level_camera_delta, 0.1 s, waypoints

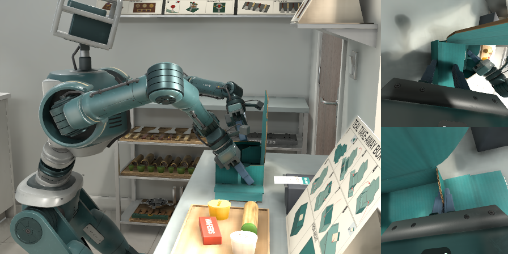R 175 457 1393, 61 79 -7, -10 -1 -99, 3. L 184 399 1635, 15 72 -68, -29 -63 -72, 39. Base. Camera 476, 0 21 98, 100 0 0

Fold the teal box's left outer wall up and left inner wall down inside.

R500506501499499500497 L498499482521491484497 B500500500
